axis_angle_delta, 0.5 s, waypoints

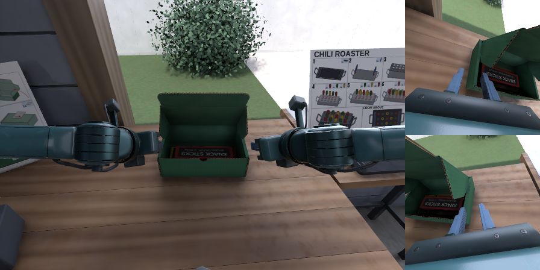R 504 -156 115, 75 21 -63, 27 -96 0, 30. L 506 137 107, 73 -14 -67, -1 -98 19, 40. Base. Camera 115 0 449, 79 0 -61, 0 -100 0

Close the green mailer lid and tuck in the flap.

right position: 0.9 -2.4 2.9; rotation: 0.60 0.73 0.32 26.2; gripper: 3.5
left position: 3.8 0.9 -2.1; rotation: -0.84 0.52 -0.17 22.0; gripper: 4.4
base: 0.0 0.0 0.0
